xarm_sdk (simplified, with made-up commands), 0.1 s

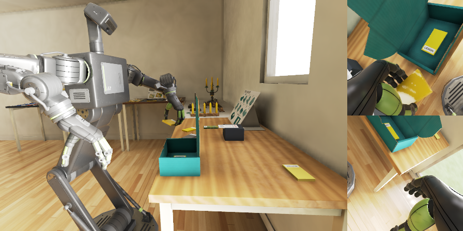R 262 -399 151, -16 -10 -98, 80 57 -19, 83, tips 15 -3 125, 21 96 126, 4 96 125, -13 96 122, -27 97 106. L 345 126 155, -33 2 -94, -92 23 33, 53, tips 15 -14 124, 21 -82 125, 4 -82 125, -12 -78 121, -27 -78 109. Base. Camera 647 -774 360, -30 94 -18, 95 30 -4
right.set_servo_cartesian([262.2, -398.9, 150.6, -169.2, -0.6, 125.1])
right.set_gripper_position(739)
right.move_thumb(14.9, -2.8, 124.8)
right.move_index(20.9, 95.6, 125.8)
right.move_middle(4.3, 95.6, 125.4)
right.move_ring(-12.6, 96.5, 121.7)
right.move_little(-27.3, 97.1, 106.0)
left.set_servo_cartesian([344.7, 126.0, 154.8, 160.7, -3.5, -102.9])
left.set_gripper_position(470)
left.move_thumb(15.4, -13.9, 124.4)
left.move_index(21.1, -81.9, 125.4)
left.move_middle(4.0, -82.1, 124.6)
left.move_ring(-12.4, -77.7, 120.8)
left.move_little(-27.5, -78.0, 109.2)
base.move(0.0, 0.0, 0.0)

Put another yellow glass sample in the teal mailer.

right.set_servo_cartesian([262.3, -399.3, 150.3, -169.3, -0.6, 125.1])
right.set_gripper_position(738)
right.move_thumb(15.0, -2.1, 124.8)
right.move_index(20.8, 95.7, 125.5)
right.move_ring(-12.3, 96.1, 121.6)
right.move_little(-27.4, 96.6, 106.2)
left.set_servo_cartesian([367.8, 83.0, 154.7, 165.5, -2.3, -96.6])
left.set_gripper_position(339)
left.move_thumb(16.5, -29.9, 122.4)
left.move_index(20.8, -71.8, 124.4)
left.move_middle(4.2, -76.0, 123.4)
left.move_ring(-12.4, -77.4, 120.9)
left.move_little(-27.5, -77.9, 109.2)
base.move(0.1, 0.1, 0.0)
